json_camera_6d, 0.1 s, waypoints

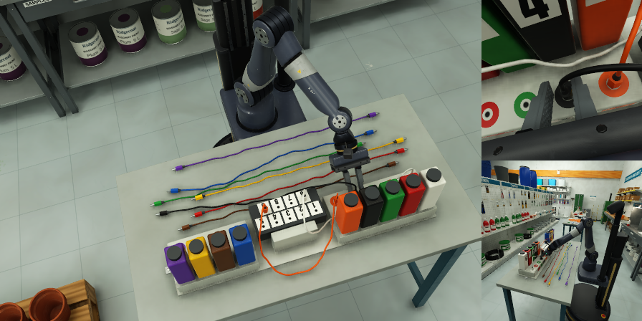R 356 87 1516, 26 94 21, -96 28 -8, 24. Base. Camera 1443, -10 -54 -83
{"arm": {"position": [0.356, 0.087, 1.516], "rotation": [0.129, 0.181, -0.975, -0.957, 0.279, -0.075], "gripper": 0.024}, "base": [0.000, 0.000, 0.000]}

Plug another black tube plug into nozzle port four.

{"arm": {"position": [0.346, 0.053, 1.511], "rotation": [0.133, 0.180, -0.975, -0.958, 0.276, -0.080], "gripper": 0.024}, "base": [0.001, -0.001, 0.000]}
